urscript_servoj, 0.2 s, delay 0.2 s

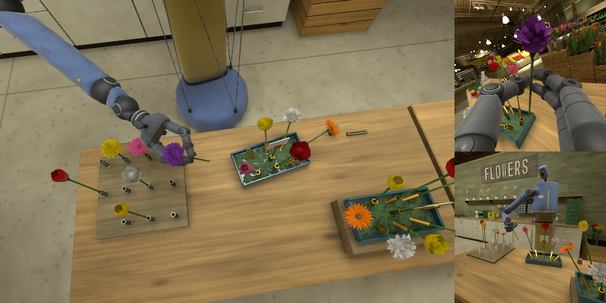R joints 5 54 -38 110 14 5 160, 772 -251 1044, 84 55 4, 51 -75 -42, 0, tips 0 -9 177, 15 12 178, -15 12 177. Torso joints 888. Base. Camera 1036 -212 1711, -33 10 -94, 32 95 -1
servoj([0.0891, 0.9389, -0.6573, 1.9228, 0.2391, 0.0949, 2.7979])
rq_move(255)
set_thumb([0.000, -0.009, 0.177])
set_index([0.015, 0.012, 0.178])
set_middle([-0.015, 0.012, 0.177])
set_torso([0.888])
set_base([0.000, 0.000, 0.0000])

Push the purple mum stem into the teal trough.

servoj([0.0540, 0.7091, -0.7137, 1.8619, 0.3842, -0.0199, 2.6888])
rq_move(254)
set_thumb([0.000, 0.004, 0.170])
set_index([0.015, 0.000, 0.174])
set_middle([-0.015, 0.002, 0.173])
set_base([0.000, 0.000, 0.0001])
